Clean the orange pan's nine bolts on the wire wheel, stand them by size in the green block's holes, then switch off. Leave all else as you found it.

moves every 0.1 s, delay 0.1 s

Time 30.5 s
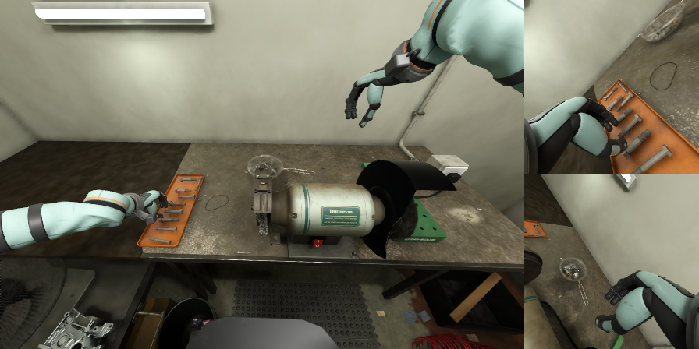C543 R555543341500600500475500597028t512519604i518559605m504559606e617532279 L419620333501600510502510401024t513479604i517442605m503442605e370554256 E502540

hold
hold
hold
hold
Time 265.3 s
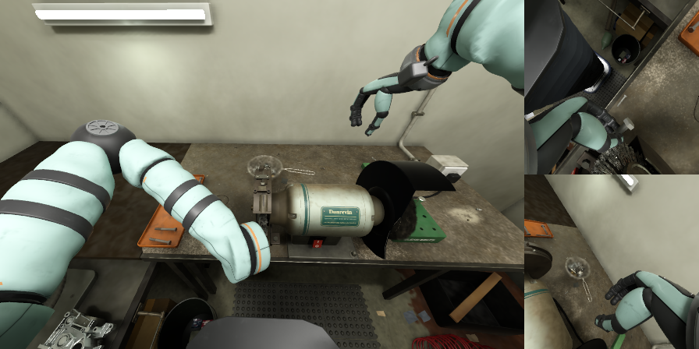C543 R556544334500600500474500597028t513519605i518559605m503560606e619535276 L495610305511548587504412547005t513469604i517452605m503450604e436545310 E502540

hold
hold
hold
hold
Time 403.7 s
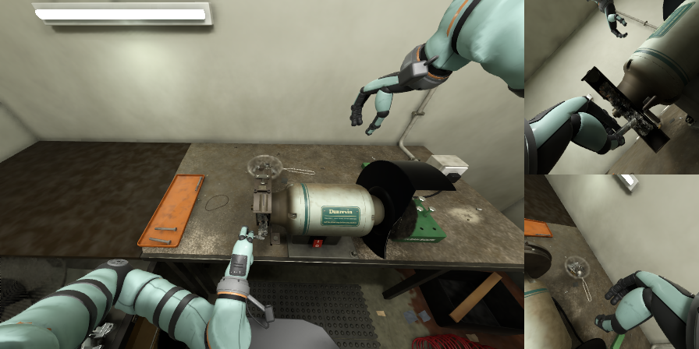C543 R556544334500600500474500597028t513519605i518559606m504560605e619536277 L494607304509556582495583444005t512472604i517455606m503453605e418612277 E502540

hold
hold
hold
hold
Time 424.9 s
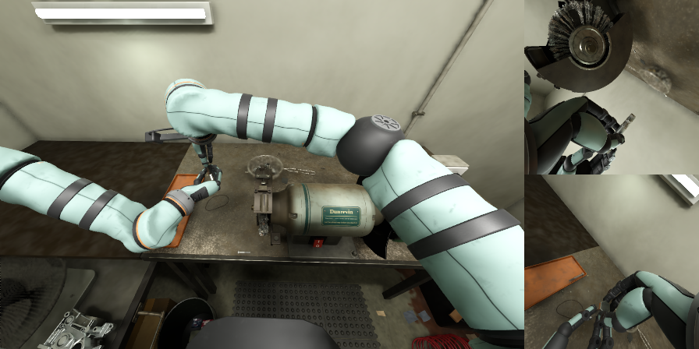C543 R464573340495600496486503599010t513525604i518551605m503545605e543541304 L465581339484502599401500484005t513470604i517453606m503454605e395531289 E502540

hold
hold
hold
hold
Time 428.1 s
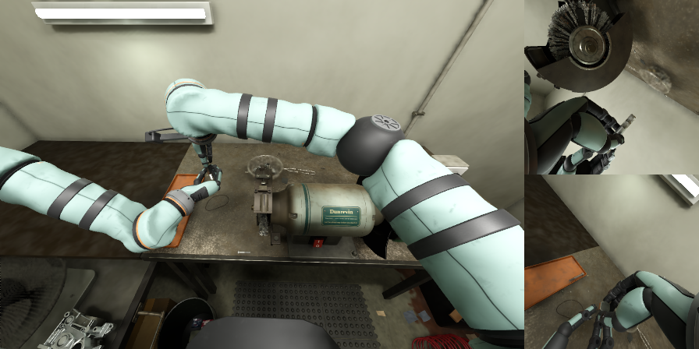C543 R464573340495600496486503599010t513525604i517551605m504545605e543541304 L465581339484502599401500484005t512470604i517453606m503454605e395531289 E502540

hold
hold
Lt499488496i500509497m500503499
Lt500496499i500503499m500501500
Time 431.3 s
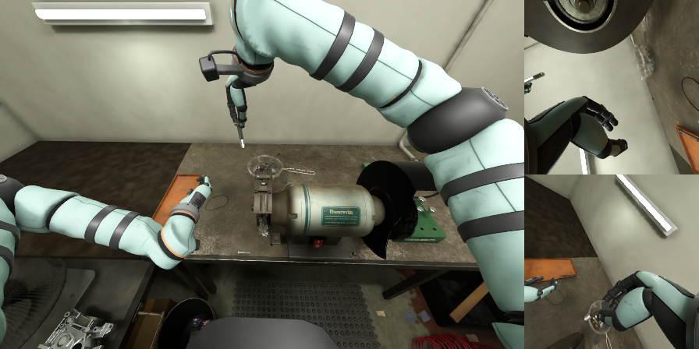C543 R493543338499600501458499591008t512527604i519551605m503545605e570531304 L451597338448539576435539435025t513479605i517442605m504442605e392558290 E502540

R561500509499503499500 L483506498494484483500
R561500509500504500500 L482507498494483483500
R562500509500504500500 L481507498494483483500
R562501508499504499500 L482507497493485483500
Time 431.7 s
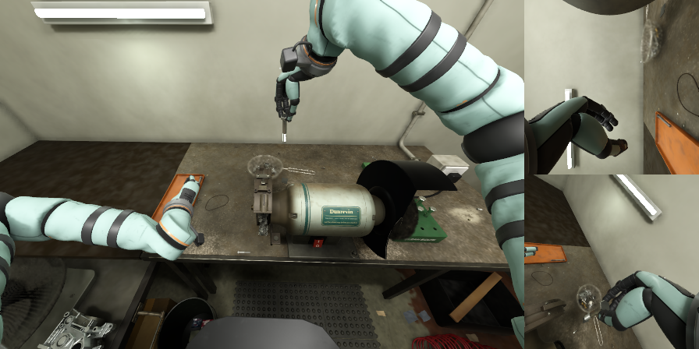C543 R519541342499600501462499593008t513527604i519551605m503545605e591534298 L443600337445560558465546418025t513479605i517442605m504442605e388563286 E502540

R561500508499504499500e531504482 L482508496491488483500e487485487
R560500508500503500500 L481510495489493483500
R556501507500502500500 L483510493488497484500
R536501503 L490506494492499490500
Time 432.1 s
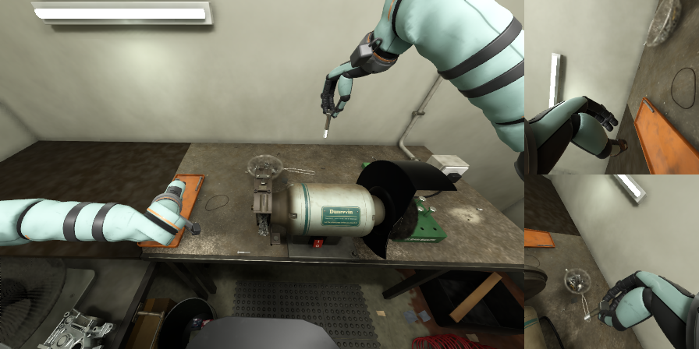C543 R545541346499600501467499594008t513527604i519551605m503545605e607538290 L434604335455581538492539408025t513479605i517442605m504442605e382560279 E502540

R512501500500501499500
Rt503510497i498490496m500500501
Rt503507498i498491497
hold
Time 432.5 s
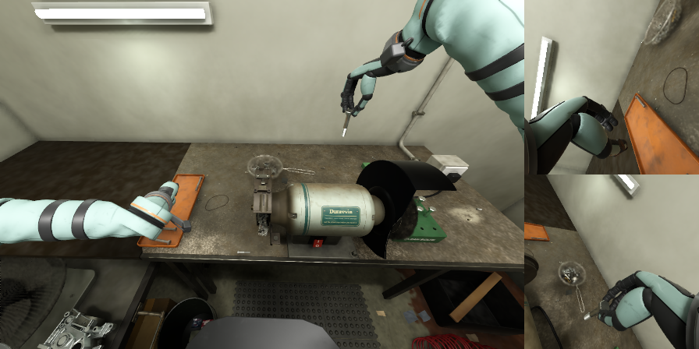C543 R554541348500600500468500595009t513527604i519551605m503545605e611539287 L432606333462587532496533406025t513479605i517442605m504442605e379556275 E502540

L501501499
Rt502508498m500500499
hold
hold
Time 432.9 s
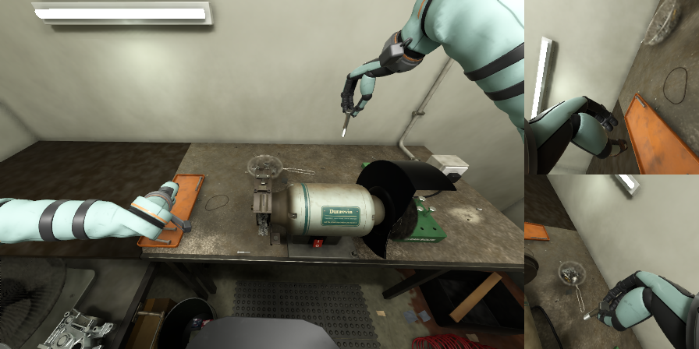C543 R554541348500600500468500595009t514526604i517551605m503545606e611539287 L432606333462587532496533406025t513479605i517442605m504442605e379556276 E502540

R501501498
Rt501505499i500495499m501499500
hold
Ri500494498
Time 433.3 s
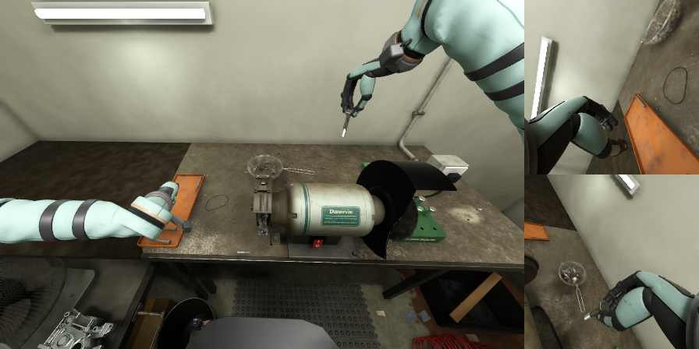C543 R554541348500600500468500595010t514526604i517551605m503545605e611539287 L432606333462587532496533406025t513479605i517442605m504442605e379556275 E502540

Rt501507498
R515501499t501509497i499492497m500499499 L496504497496501495500
R539501501500499500500 L488509493490502488500
R556502501500498500500t501510497i499491497m500498499 L483512490486503483500
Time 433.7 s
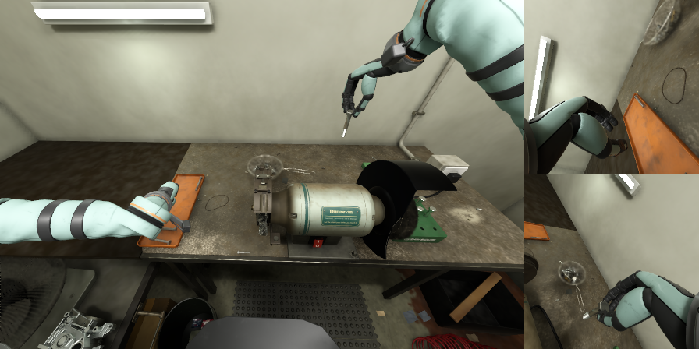C543 R556541348500600500468500595010t513526604i518551605m504544605e612540285 L431607333465589530496530405025t513479605i517442605m504442605e378555274 E502540

R562502500500497500500m500497499e520506480 L483513489484504481500
R562502499500496500500t502512497i500490497e515505483 L483515490484504482500
R561502500500496500500t502513496i500489496 L484516492486503483500
R560503500500496499500t502514496i500488496m500497499 L488515493490503486500
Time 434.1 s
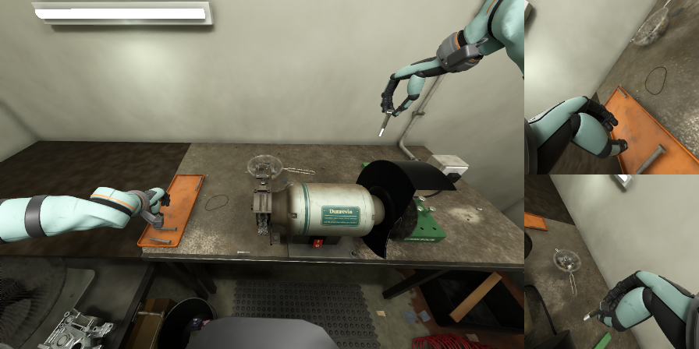C543 R581542348500600500464500593009t513526604i517551605m504544605e621544277 L424613328490599509496509400025t513479605i517442605m504442605e372545260 E502540

R560503498500496499500 L492515494493502490500
R556507496500496500500 L496513495496501494500
R549515494499496501500 L499510496498500498500
R538526490498497501500 L500507497
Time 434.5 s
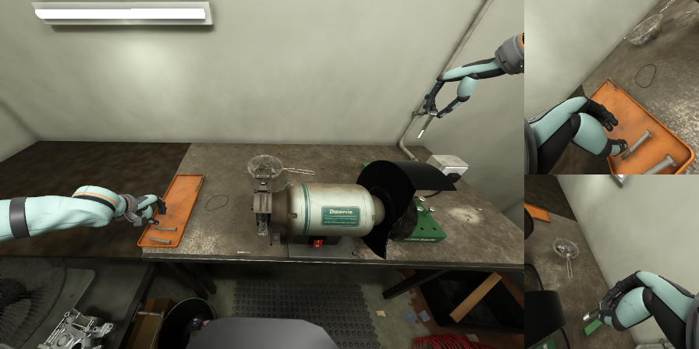C543 R607543348499600500458499591008t513526604i519550606m504543605e625545270 L420619326506600497493498400025t513479605i517442605m504442605e371544255 E502540

R526538484498497502500 L501503498
R517547480497497503500e512521477
R512552479497498504500t502512496i498489496m500498499e512521474
R507555480497498503500t502514496e510521474
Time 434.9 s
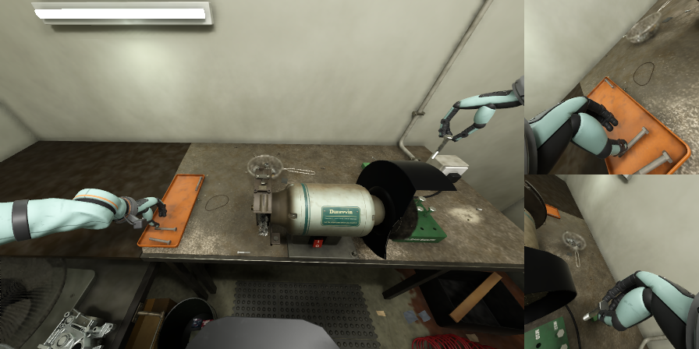C543 R619558342496600497453501588008t513526604i519550606m504543605e630553261 L420620325506600497494497400025t513479605i517442605m504442605e371544255 E502540

R504556482497499502500i498488496
R502555485498499502500t502512496i499489496
R501553488t502510497i500490496m500499499
R500547492t502509498
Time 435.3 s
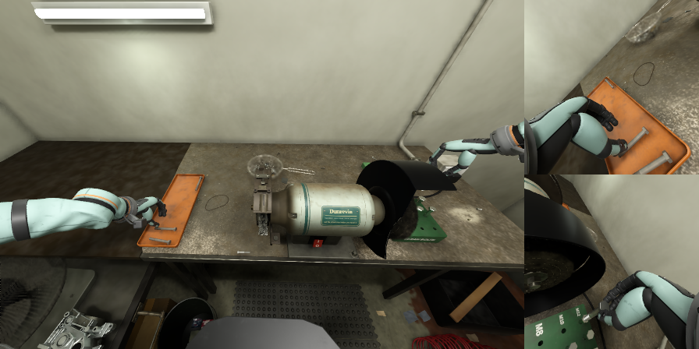C543 R621582335492599494451502587008t513526604i517551606m504543605e634564250 L420620325506600497494497400025t513479605i517442605m504442605e371544255 E502540

R499541495i500491497
R499534497t502510497
R500527498
R501520499
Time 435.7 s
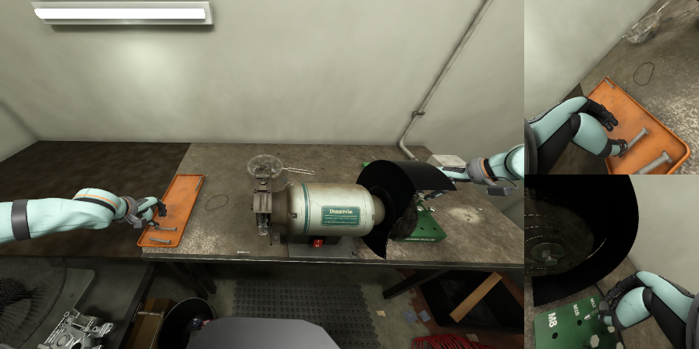C543 R621600332491599493451502587009t513526605i519550606m503543604e633574246 L420620325506600497494497400025t513479605i517442605m504442605e371544255 E502540

R501514499
R500508499
hold
hold
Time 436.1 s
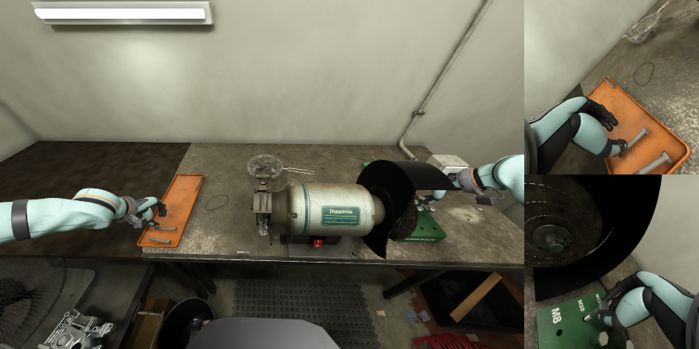C543 R621606332492599493451502587008t513526604i519551606m503543604e632577245 L420620325506600497494497400025t513479605i517442605m504442605e371544255 E502540

hold
hold
R501501500m500500501
hold
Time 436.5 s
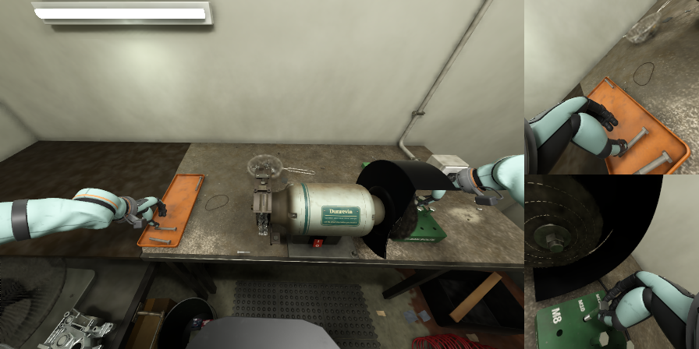C543 R621606332492599493451502587008t513526604i519551606m503543604e632577245 L420620325506600497494497400025t513479605i517442605m504442605e371544255 E502540

R500501500
hold
hold
hold
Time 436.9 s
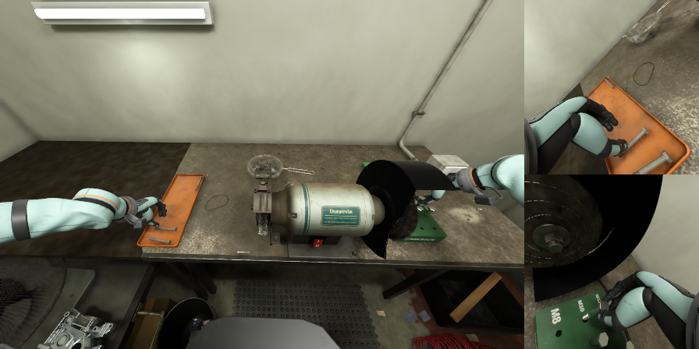C543 R621606333492599493451502587009t513526604i519551606m503544606e632577245 L420620325506600497494497400025t513479605i517442605m504442605e371544255 E502540

hold
Rm500499499
hold
hold
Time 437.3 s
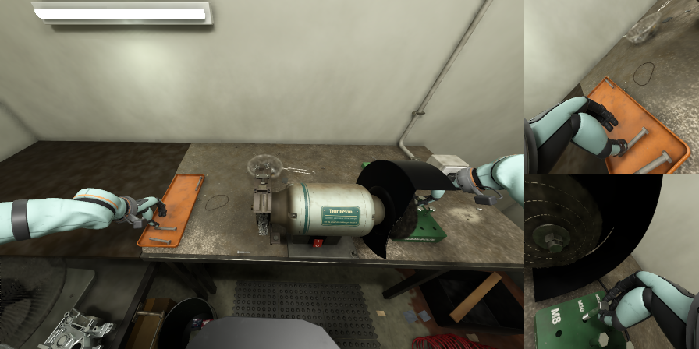C543 R621606333492599493451502587009t513526604i519551606m503544606e632577245 L420620325506600497494497400025t513479605i517442605m504442605e371544255 E502540

hold
hold
hold
hold
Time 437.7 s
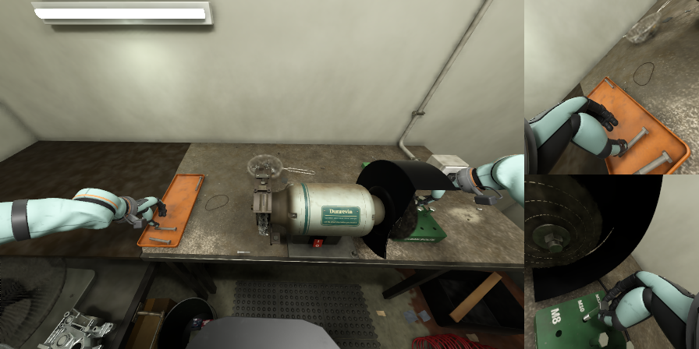C543 R621606333492599493451502587008t513526604i519551606m503544605e632577245 L420620325506600497494497400025t513479605i517442605m504442605e371544255 E502540

hold
hold
hold
hold
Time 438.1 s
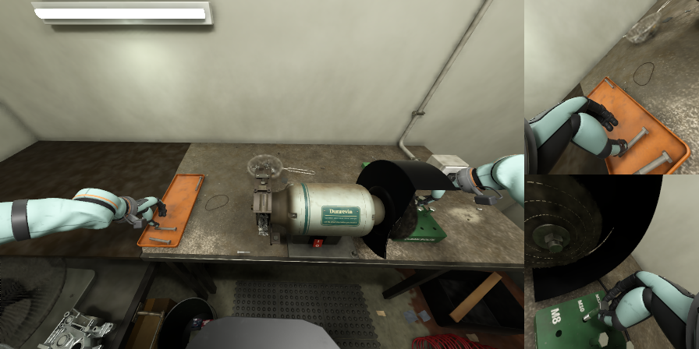C543 R621606333492599493451502587008t513526604i519551606m503544605e632577245 L420620325506600497494497400025t513479605i517442605m504442605e371544255 E502540

hold
hold
hold
hold
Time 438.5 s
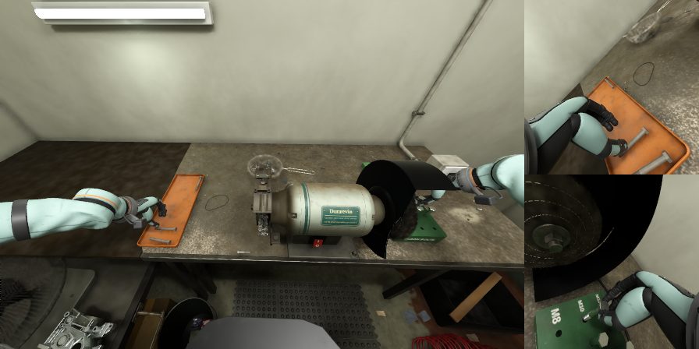C543 R621606333492599493451502587008t513526604i519551606m503544605e632577245 L420620325506600497494497400025t513479605i517442605m504442605e371544255 E502540

hold
hold
hold
hold
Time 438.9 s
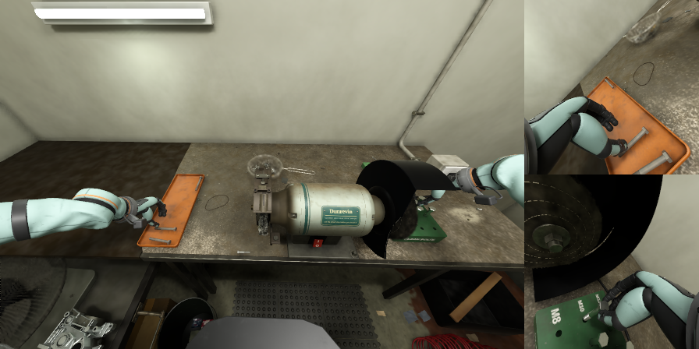C543 R621606333492599493451502587008t513526604i519551606m503544605e632577245 L420620325506600497494497400025t513479605i517442605m504442605e371544255 E502540

hold
hold
hold
hold
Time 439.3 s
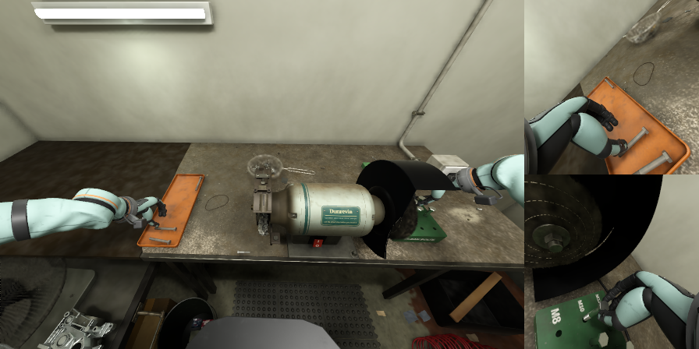C543 R621606333492599493451502587008t513526604i519551606m503544605e632577245 L420620325506600497494497400025t513479605i517442605m504442605e371544255 E502540

hold
hold
hold
hold
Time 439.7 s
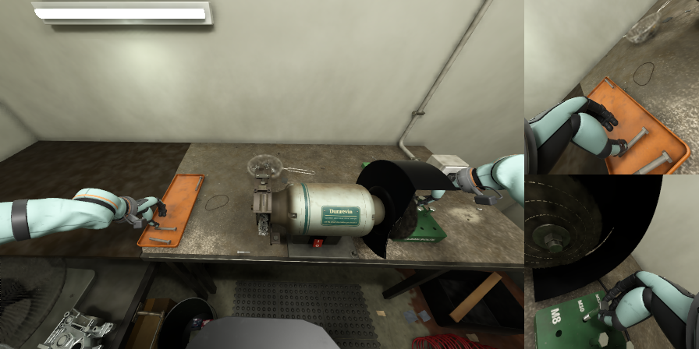C543 R621606333492599493451502587008t513526604i519551606m503544605e632577245 L420620325506600497494497400025t513479605i517442605m504442605e371544255 E502540

hold
hold
hold
hold
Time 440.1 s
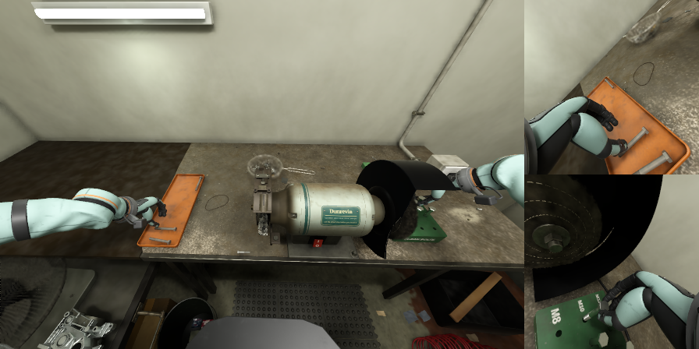C543 R621606333492599493451502587008t513526604i519551606m503544605e632577245 L420620325506600497494497400025t513479605i517442605m504442605e371544255 E502540

hold
hold
hold
hold
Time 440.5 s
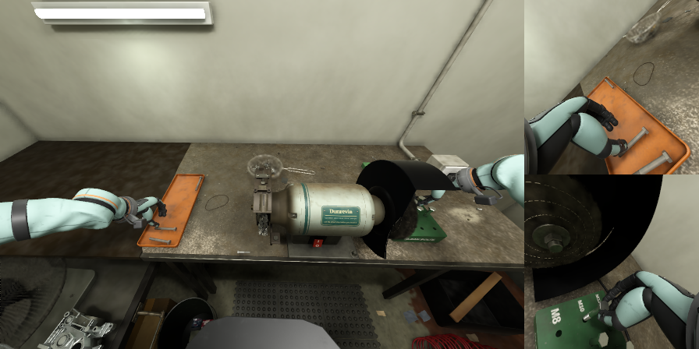C543 R621606333492599493451502587008t513526604i519551606m503544605e632577245 L420620325506600497494497400025t513479605i517442605m504442605e371544255 E502540

hold
hold
hold
hold
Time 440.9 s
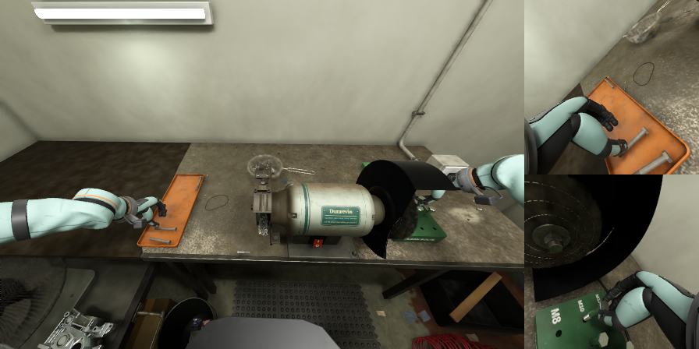C543 R621606333492599493451502587008t513526604i519551606m503544605e632577245 L420620325506600497494497400025t513479605i517442605m504442605e371544255 E502540

hold
hold
Rt503509497i498490496m500499499
hold
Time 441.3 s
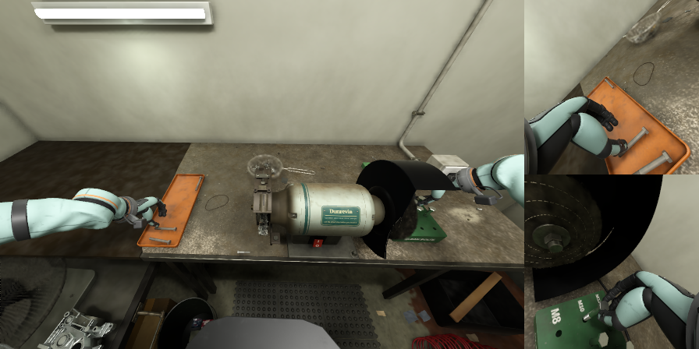C543 R621606333492599493451502587008t513526604i519551606m503544605e632577245 L420620325506600497494497400025t513479605i517442605m504442605e371544255 E502540

hold
hold
hold
hold
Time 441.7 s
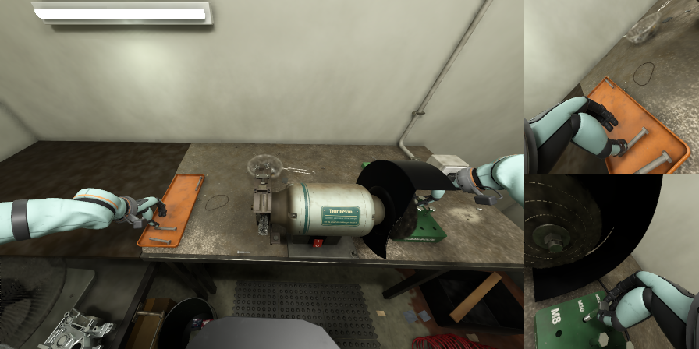C543 R621606333492599493451502587009t515526604i517550605m503543604e632577245 L420620325506600497494497400025t513479605i517442605m504442605e371544255 E502540

hold
Rt501510498i500491497
hold
hold
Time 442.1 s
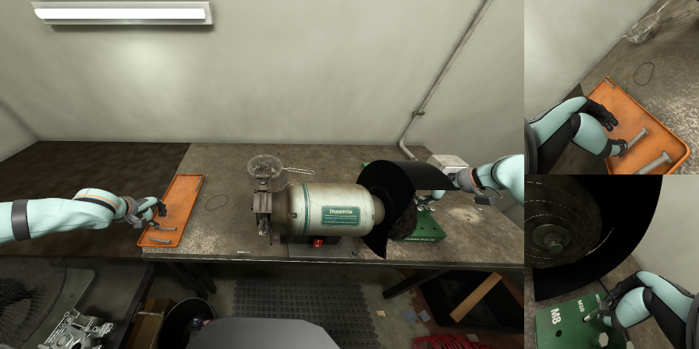C543 R621606333492599493451502587009t515525604i517550605m503543604e632577245 L420620325506600497494497400025t513479605i517442605m504442605e371544255 E502540

hold
hold
Rt500510497
R501502500 L500502499t500497500i500503500m500504500
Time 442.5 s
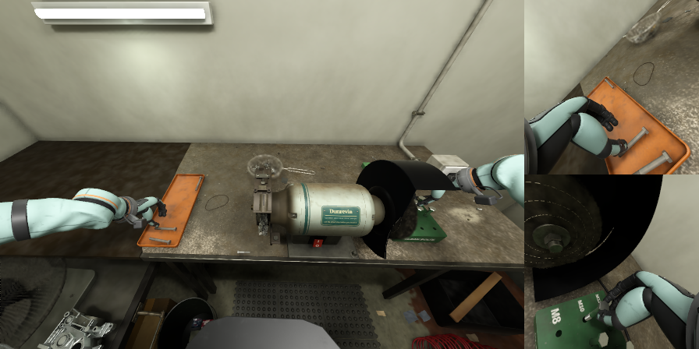C543 R621606333492599493451502587009t514526605i517551605m503543604e632577245 L420620325506600497494497400025t513479605i517442605m504442605e371544255 E502540

R501504501 L500506499i500501500m500501500
R500507502 L501510499t501491498i500504499m500503499
R500506501 L500516499t500499500i501500500m500501500
R500505500 L500521498t500494498i500504499m500503499
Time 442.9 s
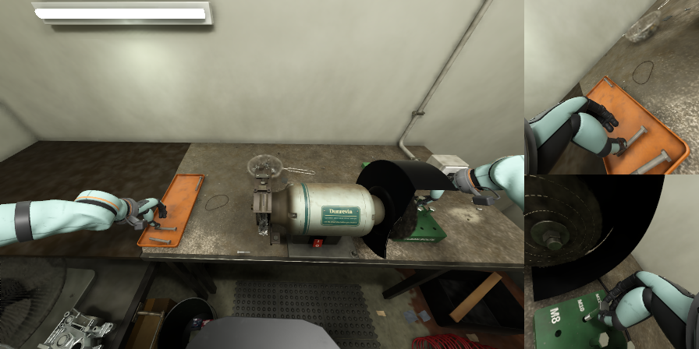C543 R621608333492599493451502587009t513526604i517551605m503543604e632578246 L420622325506600497494497400019t513476604i517444605m504444605e371545256 E502540

R500504499 L500520498t499502501i500500501m500501501
R501505499 L500518499t500498500i500501500m500501500
R501506499 L500514500t501492498i500504499m500503499
R500506500 L501510499t500502500i500501500m499500500
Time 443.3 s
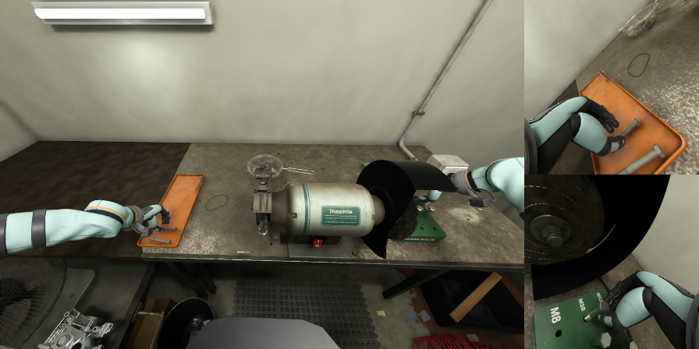C543 R621609333492599493451502587009t513526604i517551605m503543604e632579246 L420630325506600497494497400016t513473604i517446605m504446605e371550258 E502540

L501507499i500499501m500499500
L500505499
hold
L500503499
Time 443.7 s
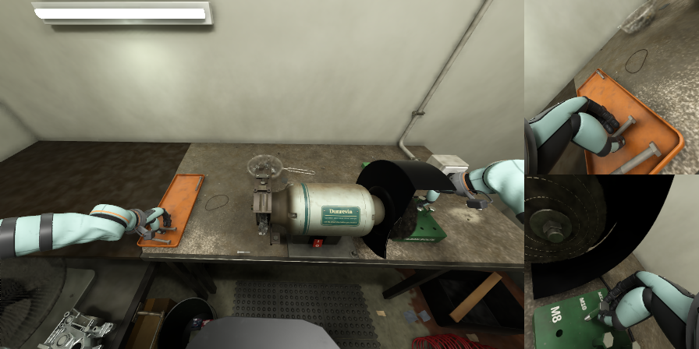C543 R621611333492599493451502587009t513526604i517551605m503543604e631580246 L420633325506600497494497400015t513474604i518446605m504447604e371552259 E502540

Lm500499501
Rm500500501 Li500499500
hold
Lm499498501
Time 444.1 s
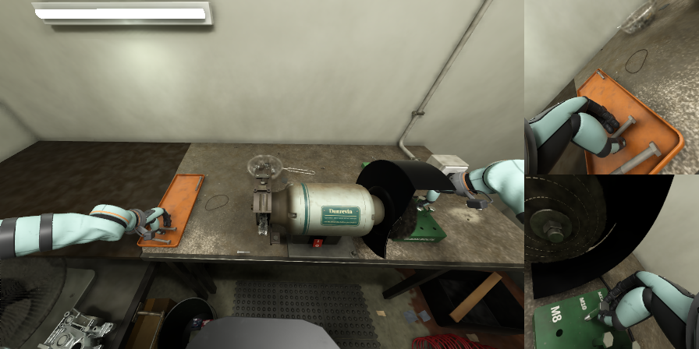C543 R621611334492599493451502587009t513526604i517551605m503544605e631580246 L420633325506600497494497400016t513475604i518446605m504447605e371552259 E502540

hold
hold
Li501500500m500499501
Lt500496500i500504500m500503501
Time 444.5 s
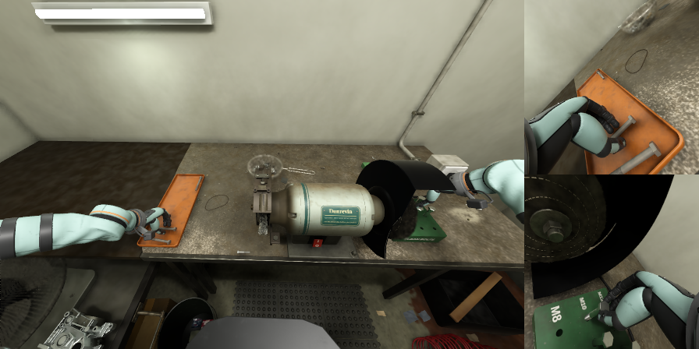C543 R621611334492599493451502587009t513526604i517551605m503544605e631580246 L420633325506600497494497400016t513475604i518446605m503447605e371552259 E502540

hold
Li500505500m500504500
Lt500497500i500505500m500504500
Lt500497500i500505500m500504500
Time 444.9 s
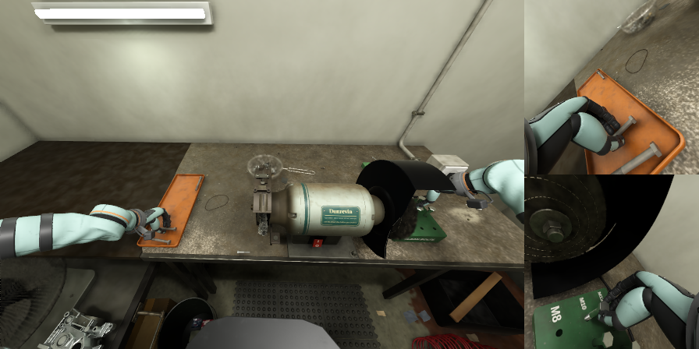C543 R621611334492599493451502587009t513526604i517551605m503544605e631580246 L420633325506600497494497400010t513472604i518450605m503450605e371552259 E502540

Lt500497501i500505500m500504501
Lt500500501i500506499m500504500
Lt500498499i500503499m501500500
Lt501493497i499504498m500500499
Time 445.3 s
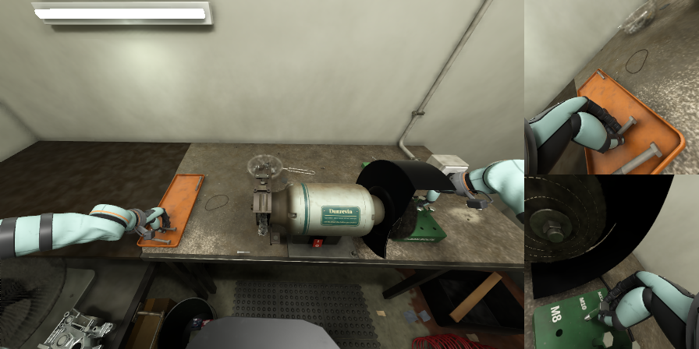C543 R621611334492599493451502587009t513526604i517551605m503544605e631580246 L420633325506600497494498400005t513471605i518454606m503454605e371552259 E502540

Lt501490496
Lt501490497i499505498m500501500
hold
Lt501492498i500506498m500502499
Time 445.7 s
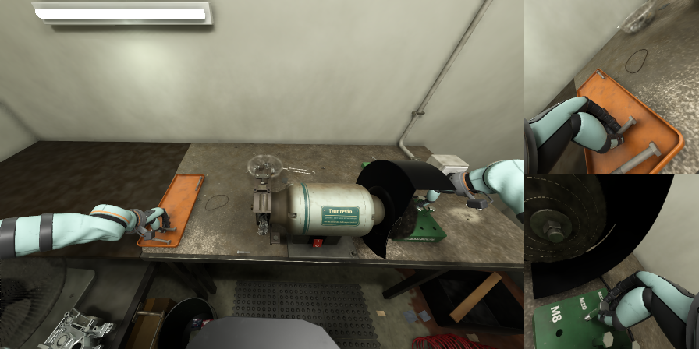C543 R621611334492599493451502587009t513526604i517551605m503544605e631580246 L420633325506600497494497400004t513470604i517454605m503453605e371552259 E502540

hold
hold
hold
L501501499
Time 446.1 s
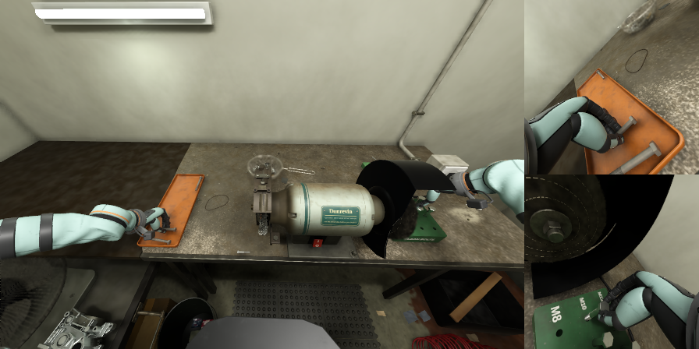C543 R621611334492599493451502587009t513526604i517551605m503544605e631580246 L420633325506600497494497400004t513470604i518454605m503453604e371552259 E502540

L501498499
L503494500500500499500
Ri500491497m500499499 L507491500500499497500
R501501499 L513493499500499494500
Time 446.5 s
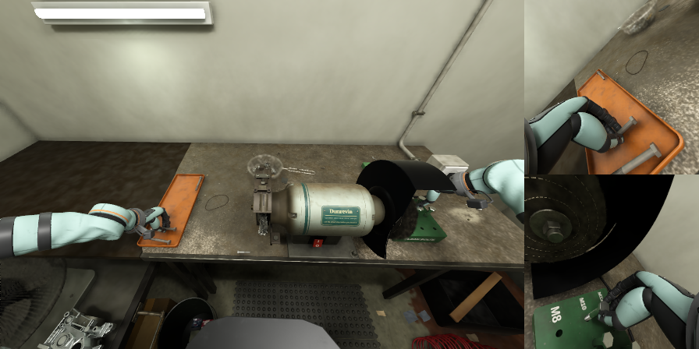C543 R621611333492599493451502587009t513526604i517551605m503544605e631580246 L421631325506600497494497400004t513470604i518454605m503453605e371551258 E502540

L518496499500499492500
L518501499499498493500
L513505499499498495500
L507507499500499497500e501496503
